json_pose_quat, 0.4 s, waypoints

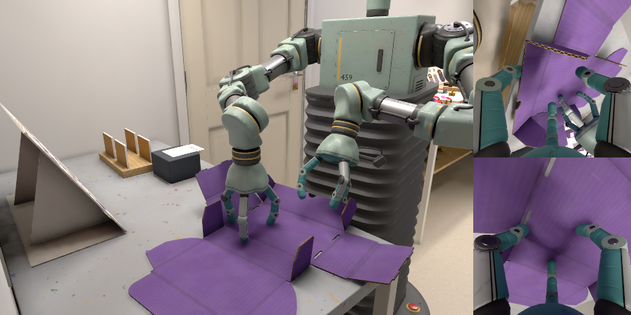R 597 -23 18, 0 1 -100, -1 100 1, 84, tips 0 -50 147, 43 25 146, -44 25 147. L 464 89 60, 48 0 -88, 59 74 32, 86, tips 0 50 146, 47 -27 147, -43 -25 147. Base. Camera 1122 420 416, -70 -63 -33, -66 75 -3
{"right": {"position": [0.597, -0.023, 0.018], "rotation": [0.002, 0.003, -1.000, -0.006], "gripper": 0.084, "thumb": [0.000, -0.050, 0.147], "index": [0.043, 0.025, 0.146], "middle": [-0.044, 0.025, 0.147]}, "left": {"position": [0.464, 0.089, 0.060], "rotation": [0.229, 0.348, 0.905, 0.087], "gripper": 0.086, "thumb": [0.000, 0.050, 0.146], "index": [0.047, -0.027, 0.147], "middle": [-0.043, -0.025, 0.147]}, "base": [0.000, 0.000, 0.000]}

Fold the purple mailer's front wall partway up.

{"right": {"position": [0.596, -0.024, 0.005], "rotation": [-0.001, 0.000, -1.000, -0.001], "gripper": 0.087, "thumb": [0.000, -0.051, 0.147], "index": [0.040, 0.027, 0.148], "middle": [-0.047, 0.028, 0.148]}, "left": {"position": [0.487, 0.089, 0.080], "rotation": [0.227, 0.348, 0.906, 0.086], "gripper": 0.071, "thumb": [0.000, 0.049, 0.147], "index": [0.037, -0.021, 0.146]}}
